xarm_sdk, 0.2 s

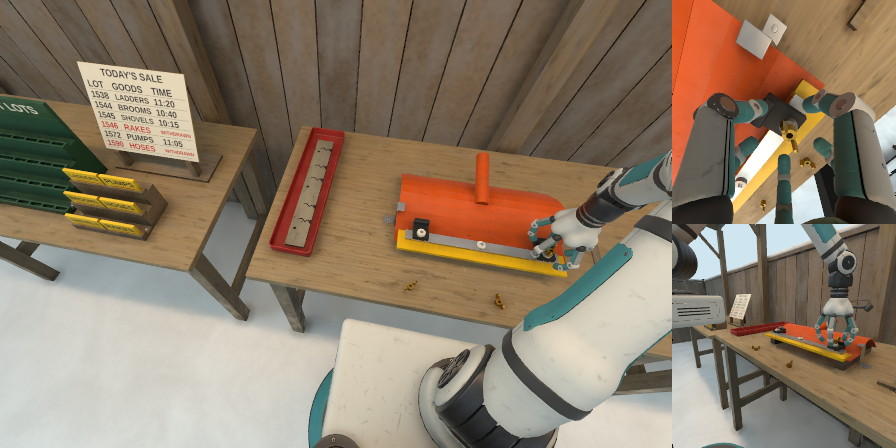R 492 -288 106, 0 0 -100, -94 35 0, 74, tips 0 -44 146, 46 -15 146, 28 39 147, -25 35 147, -41 -13 147. Base. Camera 10 199 833, 52 10 -85, 20 -98 0
arm.set_servo_cartesian([491.9, -288.0, 106.4, 179.9, 0.1, -110.7])
arm.set_gripper_position(397)
arm.move_thumb(0.0, -43.8, 146.4)
arm.move_index(45.5, -14.9, 146.4)
arm.move_middle(28.3, 38.9, 146.9)
arm.move_ring(-25.2, 34.9, 146.6)
arm.move_little(-41.2, -13.3, 146.8)
base.move(0.0, 0.0, 0.0)

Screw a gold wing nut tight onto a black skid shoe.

arm.set_servo_cartesian([491.9, -288.5, 107.5, 179.9, 0.1, -110.7])
arm.set_gripper_position(396)
arm.move_thumb(0.0, -43.5, 146.3)
arm.move_index(42.4, -13.8, 146.4)
arm.move_middle(26.2, 36.7, 146.9)
arm.move_ring(-25.3, 34.9, 146.4)
arm.move_little(-41.2, -13.4, 146.6)
base.move(0.1, -0.1, 0.0)
